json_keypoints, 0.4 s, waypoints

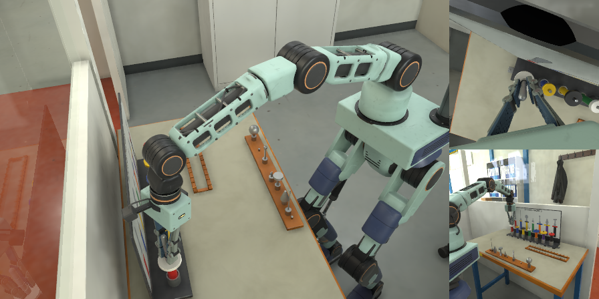R 754 15 138, 14 3 -99, 25 -97 1, 17. Base. Camera 922 559 946, -39 -63 -67, -83 56 -4
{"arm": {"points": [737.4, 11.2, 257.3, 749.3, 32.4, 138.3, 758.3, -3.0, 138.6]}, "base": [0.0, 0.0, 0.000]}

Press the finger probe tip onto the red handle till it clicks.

{"arm": {"points": [738.1, 10.7, 255.3, 751.3, 24.4, 136.4, 756.3, 5.0, 136.5]}, "base": [0.1, -0.3, 0.000]}
